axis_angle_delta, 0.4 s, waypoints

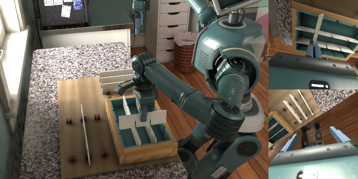R 399 -121 278, 0 0 -100, 0 -100 0, 110. L 344 328 125, 0 0 -100, 32 -95 0, 3. Base. Camera 286 1167 773, 9 -84 -54, -99 -11 0

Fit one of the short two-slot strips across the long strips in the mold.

left position: 0.0 0.0 -1.0; rotation: 0.03 0.88 0.47 0.1; gripper: 0.0
base: 0.0 0.0 0.0
